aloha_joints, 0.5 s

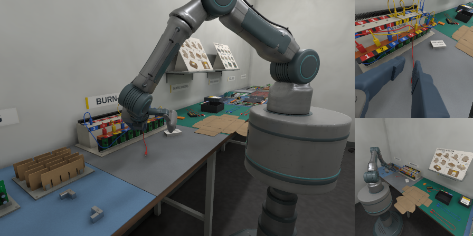R joints -53 55 90 -58 67 -28, 521 331 930, 52 -62 -59, -81 -57 -12, 22. Torso joints 244. Base. Camera -16 880 1177, 53 -80 -27, -83 -55 0
[-0.928, 0.968, 1.573, -1.015, 1.172, -0.489, 0.24, 0.244, 0.000, 0.000, 0.000]

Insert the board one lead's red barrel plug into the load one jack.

[-0.941, 1.153, 1.503, -1.100, 1.223, -0.588, 0.24, 0.244, 0.000, 0.000, 0.000]
